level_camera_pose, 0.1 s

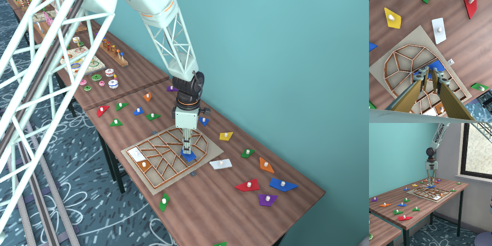R 12 788 734, 0 100 0, -15 0 -99, 13. Base. Camera 863, 0 66 75, 100 0 0
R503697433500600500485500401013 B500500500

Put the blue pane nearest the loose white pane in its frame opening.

R503698434500600500486500401011
